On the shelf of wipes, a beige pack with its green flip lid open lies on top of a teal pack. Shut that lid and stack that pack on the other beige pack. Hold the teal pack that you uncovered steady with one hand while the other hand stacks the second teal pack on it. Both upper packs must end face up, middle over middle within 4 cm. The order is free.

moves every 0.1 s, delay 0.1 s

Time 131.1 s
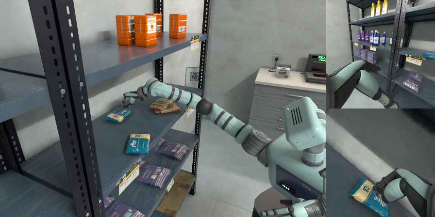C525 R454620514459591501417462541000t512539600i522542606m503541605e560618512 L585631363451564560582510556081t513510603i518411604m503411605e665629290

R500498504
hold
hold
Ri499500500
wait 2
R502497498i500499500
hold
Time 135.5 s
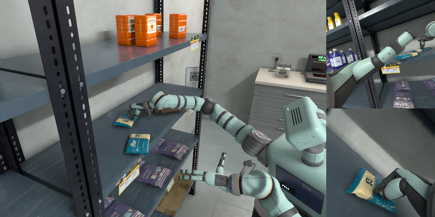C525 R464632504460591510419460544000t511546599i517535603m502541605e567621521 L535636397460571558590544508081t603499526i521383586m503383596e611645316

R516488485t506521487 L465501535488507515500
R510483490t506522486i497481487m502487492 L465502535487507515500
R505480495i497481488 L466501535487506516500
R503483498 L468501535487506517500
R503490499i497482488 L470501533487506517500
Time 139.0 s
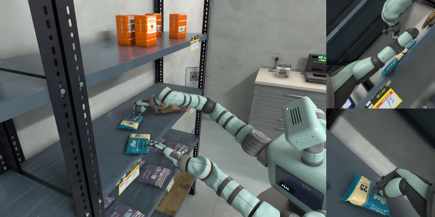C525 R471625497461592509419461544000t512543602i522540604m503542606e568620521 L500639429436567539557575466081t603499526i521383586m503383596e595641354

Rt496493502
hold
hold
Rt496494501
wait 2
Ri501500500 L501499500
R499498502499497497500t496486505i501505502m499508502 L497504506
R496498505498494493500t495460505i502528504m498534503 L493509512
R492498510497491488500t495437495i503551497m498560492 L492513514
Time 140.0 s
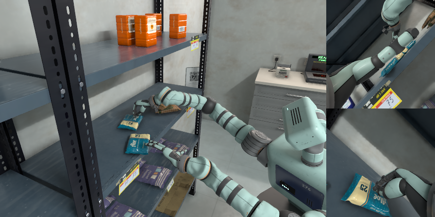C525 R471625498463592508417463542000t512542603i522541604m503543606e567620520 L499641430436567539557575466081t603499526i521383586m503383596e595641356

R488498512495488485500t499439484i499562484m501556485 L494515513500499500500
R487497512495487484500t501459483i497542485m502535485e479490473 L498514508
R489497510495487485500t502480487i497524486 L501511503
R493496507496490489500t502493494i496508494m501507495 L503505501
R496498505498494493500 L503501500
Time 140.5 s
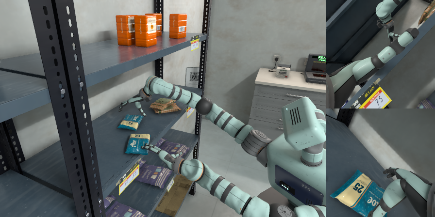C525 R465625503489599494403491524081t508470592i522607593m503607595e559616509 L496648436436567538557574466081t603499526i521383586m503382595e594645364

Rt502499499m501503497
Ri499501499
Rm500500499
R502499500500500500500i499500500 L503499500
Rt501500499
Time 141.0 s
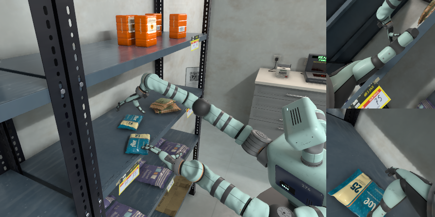C525 R463625505496600492402498519081t511469589i519610589m503611591e555614502 L496649436436567538557575466081t603499526i521383586m503381594e594646365

hold
Ri499500500
Rt501500500
R503498500
hold
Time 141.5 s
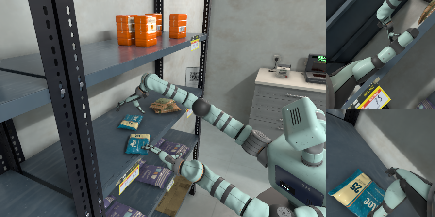C525 R463625505496600492402498519081t512469589i518610590m503611591e554614502 L496649436436567538557575466081t603499526i521383586m503381594e594646365

hold
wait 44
R504506499t500505504i500495504m500495504 L503502500
R504514499500499500500 L503504500
R503518499t500504504i500495504m500495504
R502519499500499501500i500499500m500501500
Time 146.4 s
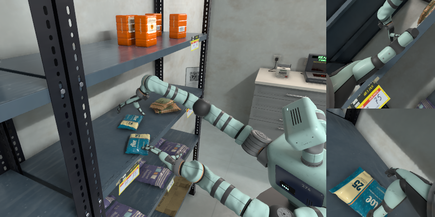C525 R464628505496600492402498519081t513472591i518607592m503607594e556616505 L496650436436566538557575466081t603499526i521383586m503380593e594647365

R502517499t500503502i500496502m500498501
R502512499500499500500t500499499i500500501m500499501
R502506499t500500499i500500501m500498501
Rt500507504i500495503m500496502
Rt500500501i500500499m500501500
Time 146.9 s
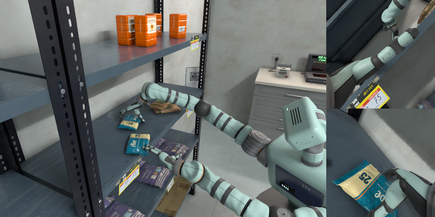C525 R464637505496600492402497517081t513474593i518604595m503605595e558620511 L496650436436566538557575466081t603499526i521383585m503379593e594647365

Rt500499500i500501499m500501500
Rm500502499
hold
hold
R501498499
hold
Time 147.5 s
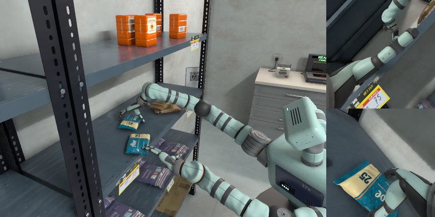C525 R464637505496600492401497517081t513474594i518604594m503605595e558620511 L496650436436566538557575466081t603499526i521383585m503379593e594647365

hold
hold
R502498499t500505504i500495504m500494504
Rt500511507i500489507m500489508
Rt500511507i500488508m500488508
Rt500508504i500488507m500488506
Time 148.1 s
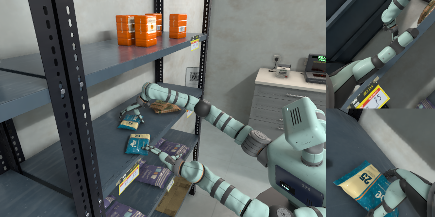C525 R464637504496600492401497517081t513480599i518598599m503598601e558620511 L496650436436566538557575466081t603499526i521383585m503379593e594647365

Rt500505502i500488505m500487503
Rt500505502i500487503m500487502
Rt500505502i500489501m500489501
Rt500507503i500491501m500489501
Rt500511503m500488501
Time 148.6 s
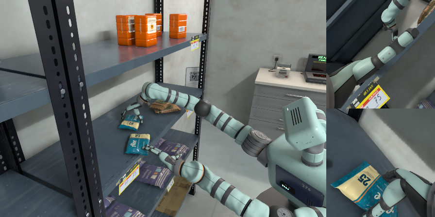C525 R464637504495600492402497517081t512487602i518582605m503586604e558620511 L496650436436566538557575466081t603499526i521383585m503379593e594647365

Rt500512502i500493501m500494501
Rt500499499m500494500
Rt500497499i500499500
hold
Rt500499500m500494501 L502500500
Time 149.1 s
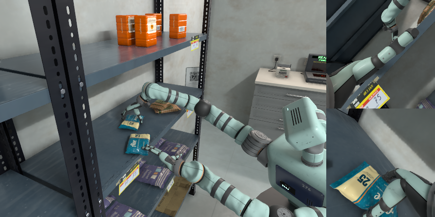C525 R464636504495600492402497517081t512487602i518580605m504582604e558620511 L496650436436566538557575466081t603499526i521383585m503379593e594647365

Ri500499500
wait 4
Rt500504502i500497501m500499501
Rt500513504i500491501m500496501
Rt501522505i500485501m500492500
Rt501528505i500482500m500490500
Rt501525504i500484500m500489500
Rt501525503i500484499m500489500
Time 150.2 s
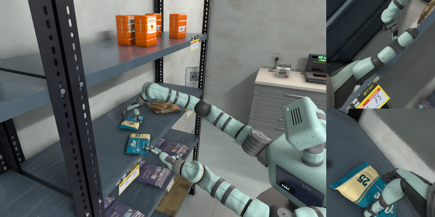C525 R464636504496600492402497517070t513494605i518574606m504580605e558620511 L496650436436566538557575466081t603499526i521383585m503379593e594647365

Rt501524502i500485499m500490500
Rt501524501
Rt501524500i500487498m499491499
Rt501524500
Rt501525499i500487498m499492499
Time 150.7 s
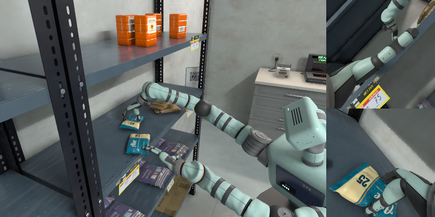C525 R464636504496600492401497517060t512498606i518568606m504573605e558619510 L496650436436566538557575466081t603499526i521383585m503379593e594647365

Rm500493499
Rt501521499i500490498
Rt501516499i500492499m500496500
Rt501511500i500495500
Rt501509500i500497500m500498500
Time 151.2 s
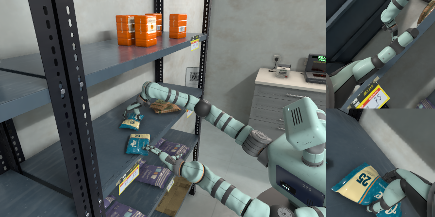C525 R464636504497600492401498517050t512503605i518563605m504567604e557619510 L496650436436566538557575466081t603499526i521383585m503379593e594647365

Rt501507500
Rt501506500i500496499m500499500
Rt501505501i500496500m500500501
Rt501504501i500496500
Ri500496500
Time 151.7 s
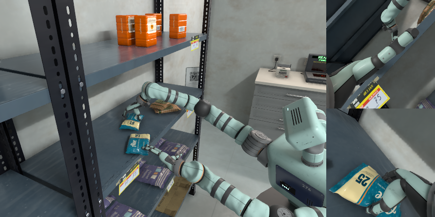C525 R464636504497600492401498517055t512500604i518567605m504566604e558619510 L496650436436566538557575466081t603499526i521383585m503379593e594647365

Rt501507501
R501499500t500507501i500496500
R501493500m500501501
R501486500
R502480500
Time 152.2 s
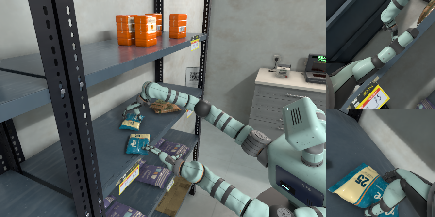C525 R464635504496600492401497517061t512496604i518569605m504569606e558619510 L496650436436566538557575466081t603499526i521383585m503379593e594647365

R503479499t500510501i500493500m500497499
R502481499t501512501i499492499m500496499
R502486499
R502493499
Rt500508501i500494500
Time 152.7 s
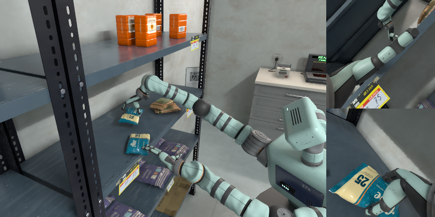C525 R464627504496600492401498517059t512497604i518569605m504569605e555616504 L496650436436566538557575466081t603499526i521383585m503379593e594647365

Rt500507501i500495500m500498500
hold
Rt500507501i500495500
Rt500507501
R503499499
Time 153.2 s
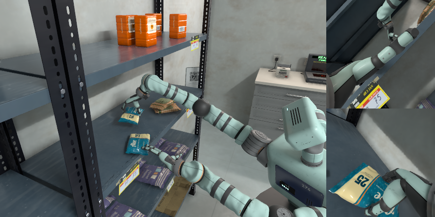C525 R464626504496600492401497517060t512497604i517569605m504569606e555616504 L496650436436566538557575466081t603499526i521383585m503379593e594647365

hold
hold
Rt501509501
hold
hold
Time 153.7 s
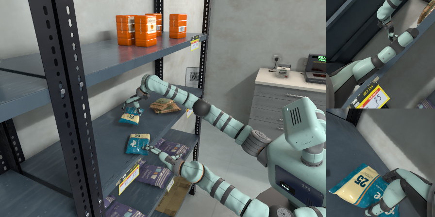C525 R464627504496600492401497517060t513496604i517569605m504569606e555616504 L496650436436566538557575466081t603499526i521383585m503379593e594647365

hold
Rt500508501
hold
Rt500507501
hold
Ri500495500
hold
Rt500508501i500494500
Rt500509501
Rt500510501i500493500
Rm500497499
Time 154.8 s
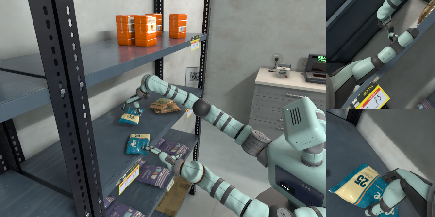C525 R464627504496600492401497517061t513496604i517570605m504569606e555616504 L496650436436566538557575466081t603499526i521383585m503379593e594647365

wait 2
Rt500508501i500494500
hold
Rt500507501i500495500m500498500
hold
Rt500508501i500494500
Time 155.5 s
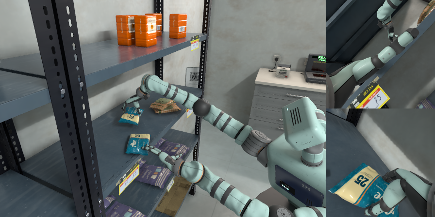C525 R464627504496600492401497517060t512497604i517569606m504569605e555616504 L496650436436566538557575466081t603499526i521383585m503379593e594647365

Rt500510501i500493499m500497499
Rt500511501i500492499m500496499
Rt501512501
Rt501510501
Rt501508501i500495500m500498500
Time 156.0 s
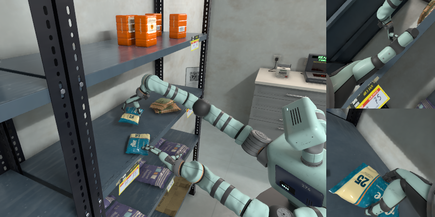C525 R464627504496600492401497517059t512497604i518568605m504569605e555616504 L496650436436566538557575466081t603499526i521383585m503379593e594647365

hold
Rt500507501
Rt500507501i500495500
Rt500506501
Ri500495500
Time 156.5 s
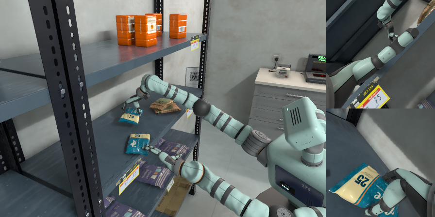C525 R464627504496600492401497517060t513496604i518569605m504569605e555616504 L496650436436566538557575466081t603499526i521383585m503379593e594647365

hold
Rt500509501i500494500
Rt500511501i500493500
Rt500512501m500497500
hold
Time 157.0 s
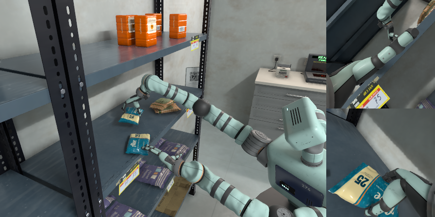C525 R464627504496600492401497517060t512497604i518569606m504569605e555616504 L496650436436566538557575466081t603499526i521383585m503379593e594647365

Rt501509501
Rt501508501i500494500
Rt500507501
Rt500506501i500495500
Rm500498500
hold
Rt500510501i500493499m500497499
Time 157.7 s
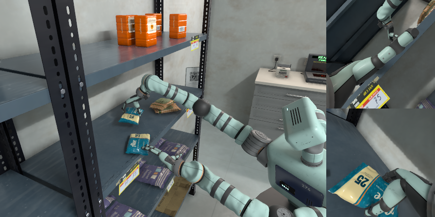C525 R464627504496600492401497517061t512496604i518569606m504569606e555616504 L496650436436566538557575466081t603499526i521383585m503379593e594647365

Rt501512501i500492499m500496499
hold
Rt500510501i500494500
Rt500508501i500495500m500498500
Rt500507501
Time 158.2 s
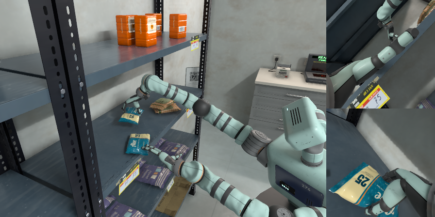C525 R464627504496600492401497517058t512498604i518568605m504569605e555616504 L496650436436566538557575466081t603499526i521383585m503379593e594647365

Ri500495500
Rt500507501
hold
Rt500507501i500495500
hold
hold
Rt501508501
Rt501510501i500493499
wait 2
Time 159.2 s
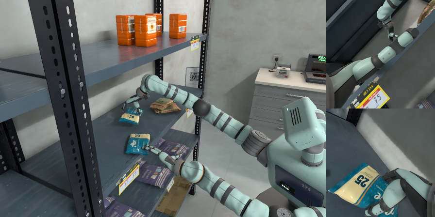C525 R464627504496600492401497517061t512496604i518569605m504569606e555616504 L496650436436566538557575466081t603499526i521383585m503379593e594647365

Rt500508501i499495500
hold
Rt500507501
Ri500495500
Rt500507501
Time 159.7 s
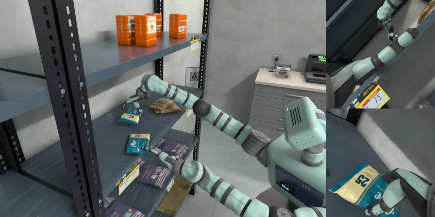C525 R464627504496600492401497517060t512497604i518570605m504569606e555616504 L496650436436566538557575466081t603499526i521383585m503379593e594647365

hold
Ri500494500
hold
hold
Rt500508501
hold
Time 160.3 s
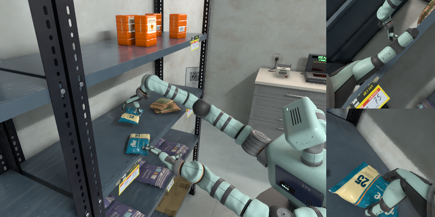C525 R464627504496600492401497517061t512496604i518570605m504569606e555616504 L496650436436566538557575466081t603499526i521383585m503379593e594647365

hold
hold
hold
hold
hold
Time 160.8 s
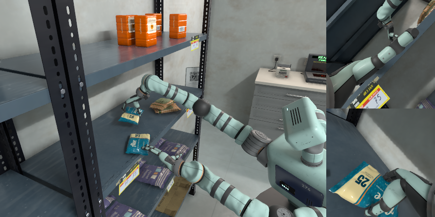C525 R464627504496600492401497517061t512496604i518570605m504569606e555616504 L496650436436566538557575466081t603499526i521383585m503379593e594647365

hold
hold
hold
hold
hold
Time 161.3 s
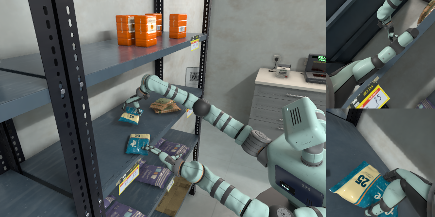C525 R464627504496600492401497517061t512496604i518570605m504569606e555616504 L496650436436566538557575466081t603499526i521383585m503379593e594647365

hold
hold
hold
R504495491500498500500
R507491481499497500500
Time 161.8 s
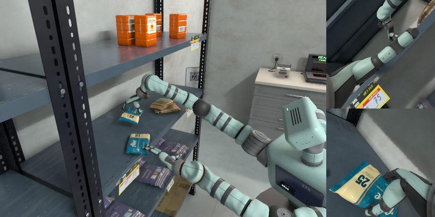C525 R464627504496600492401497517060t512496604i518570605m504568606e555616504 L496650436436566538557575466081t603499526i521383585m503379593e594647365

R509490471499496500500
R510491464500494500500
R511493461500493500500t501507501e502496499
R511496460500493500500
R511497459499493500500
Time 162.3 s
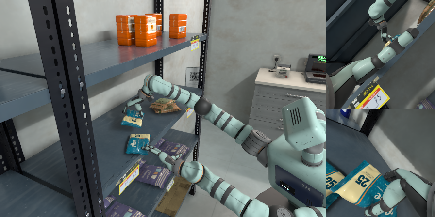C525 R468623486497600492400497506060t512496604i518570605m504568606e557615506 L496650436436566538557575466081t603499526i522383585m503379593e594647365

R511499459499493499500i500495500
R511499459499493499500
R510500461499493500500
R508505470500494500500
R506511481
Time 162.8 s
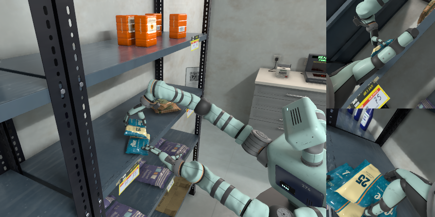C525 R474624465498600491400498493060t513496604i518570605m504568606e556614504 L496650436436566538557575466081t603499526i522383585m503379593e594647365

R504513491499498500500
R503511497
R502505499
hold
hold
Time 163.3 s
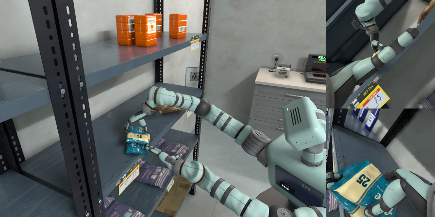C525 R475630461499600490400498491060t513496604i518570605m504568606e556616506 L496650436436566538557575466081t603499526i522383585m503379593e594647365

hold
hold
R501497501
hold
R501497500
hold
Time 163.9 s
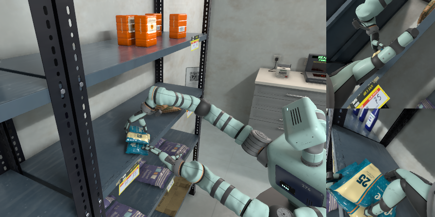C525 R475630461499600490400498491060t513496604i518570605m504568606e556616505 L496650436436566538557575466081t603499526i522383585m503379593e594647365

hold
Rm500499500
Rt500502501i500502500m499506500
Rt498491498i500518497m499519498
Rt499484494i500529492m500529494
Rt501484492i500527491
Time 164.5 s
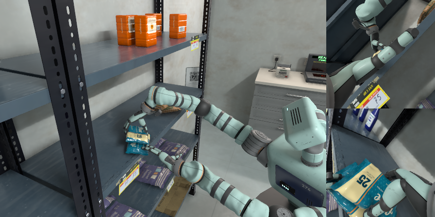C525 R474630461499600490400498491072t512491603i518577605m503575606e556616505 L496650436436566538557575466081t603499526i522383585m503379593e594647365

Rt500487492i500519491m500518492
Rt500494496i500507496m500509495
Rt500499498i500501499
Rt501501500
hold
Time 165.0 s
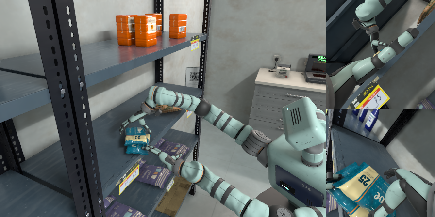C525 R474630461499600490400498491081t512475595i518603595m503603597e556616505 L496650436436566538557575466081t603499526i522383585m503379593e594647365

hold
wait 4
R502494499
R502488499
R502483499501501500500
R502481499
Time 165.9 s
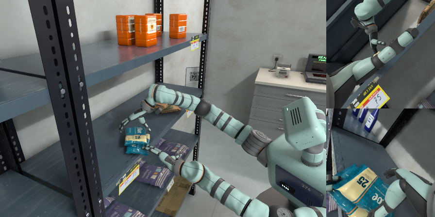C525 R475627461499600491400498491081t513476595i518603596m503603597e556615504 L496650436436566538557575466081t603499526i522383585m503379593e594647365

R501482499
R501486499500500499500
R502491500
hold
hold
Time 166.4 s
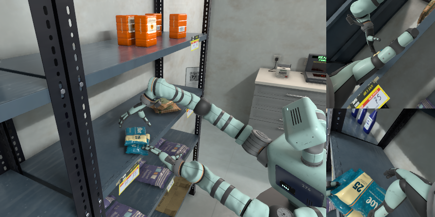C525 R475620461500600491400499492081t513476595i518603596m503603597e554612500 L496650436436566538557575466081t603499526i522383585m503379593e594647365

hold
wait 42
Rt500502502i500495503m500495503 L503494498
Rt500508506i500489507m500490507 L505489494e500487493
Rt500510506i500488507m500489507 L511487488e500491481
R502498497501500501500t500509505i500489507m500488506 L519487482500500499500e501500471
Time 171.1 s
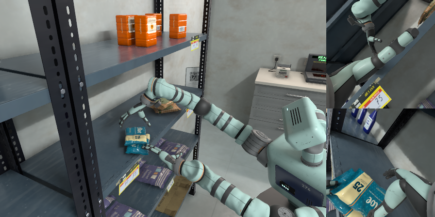C525 R475620461500600491400499492081t513477596i518600597m503601598e554612500 L496649435436567538557575466081t603499526i521383586m503381594e594645363

R503498488502499501500i500489504m500488503 L528490475499498498500
R505498478504499501500t500507503i500490502m500488501 L536493468498495497500
R506499470505499501500t500511502i500492501m500489500e495494484 L540495465498494496500
R506499465506499501500t500512502i500490500m500488500 L540496465498493496500
R506499464506498502500i500488500m500489500 L539496467498493496500
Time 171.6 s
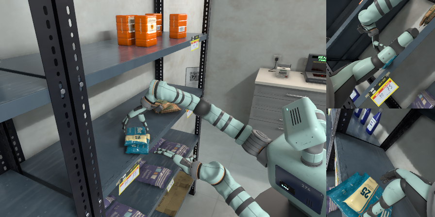C525 R475620455499600495400498491081t513489603i518582605m504582605e553611497 L509644422436569533561572468081t603499526i521383586m503383596e598649341

R506499464506498502500t500510500i500494500m500495500 L536497469498494496500e514499468
R507500464506498501500t500508500i500499500m500499500 L528497477499495497500e511496476
R507502466505499501500t500510501i500494500m500497500 L519497485499497497500e507497485
R505510474504499501500t500501500i500497500m500498500 L509499493e503499493
R503517483503499501500t500501500m500499500 L503498498
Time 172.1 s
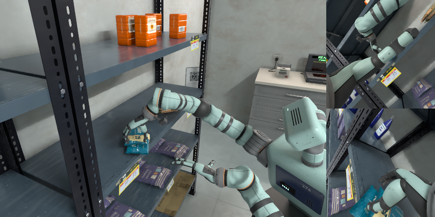C525 R478621434496600508401497487053t513506605i518572605m504571605e550608484 L528643406437574524569567474081t603499526i521383586m503383596e604650327

R502521493t501514498i500492499m500495499
R502521498t500500499i500501500m499500500
R502519500t500499500m500501500
R502516500
R502509499
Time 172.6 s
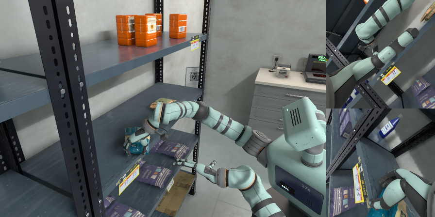C525 R479633429495599510401496486045t513511604i518568605m503569605e548611485 L528643406438575524570567473081t603499526i521383586m503383596e604649326

hold
hold
hold
R501496507500501500500
R500495514500502500500
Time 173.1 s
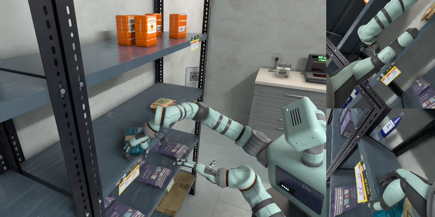C525 R479636429495599510401496486049t513509605i518570605m504570605e548612486 L528643406438575524570567473081t603499526i521383586m503383596e604649326

R497496516500504500500
R494497515500507500500
R492498515500508500500
R492498515500509500500
R493498515500509500500
